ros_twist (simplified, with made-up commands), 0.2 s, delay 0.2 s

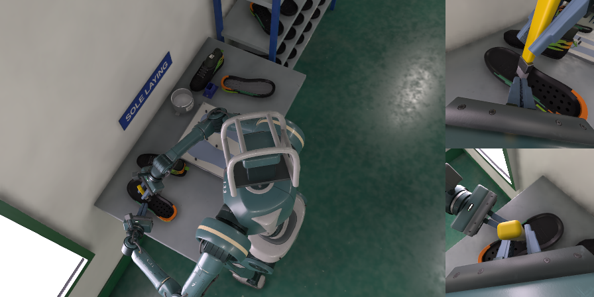R 480 151 103, 33 51 -79, 87 -49 5, 21. L 469 185 35, 36 -83 -44, -92 -39 -2, 3. Base. Camera -169 438 1715, 25 -35 -90, -87 -48 -6

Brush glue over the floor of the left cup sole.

right_twist: {linear: {x: 0.079, y: 0.010, z: 0.004}, angular: {x: 0.00, y: 0.00, z: 0.00}}
right_gripper: {position: 0.000}
left_twist: {linear: {x: 0.000, y: 0.000, z: 0.000}, angular: {x: 0.00, y: 0.00, z: 0.00}}
left_gripper: {position: 0.006}
cmd_vel: {linear: {x: 0.000, y: 0.000}, angular: {z: 0.00}}
